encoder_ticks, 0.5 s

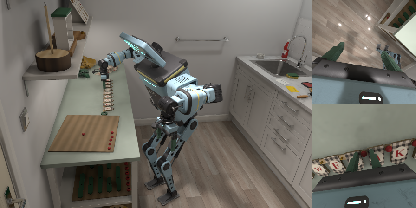R joints 98 113 -84 115 91 -77 26, 270 -589 24, -1 -1 -100, -39 -92 1, 32. L joints 17 114 12 85 114 -92 0, 428 579 214, 0 0 -100, 0 -100 0, 110. Torso joints 396. Base. Camera 1058 1417 977, -49 -73 -47, -84 54 4
3166,3331,1095,3358,3086,1175,2342,32,2240,3346,2181,3018,3340,1004,2053,110,396,0,0,2048

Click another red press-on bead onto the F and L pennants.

3190,3342,1147,3362,3112,1105,2336,32,2240,3346,2182,3018,3340,1003,2053,110,395,0,0,2048
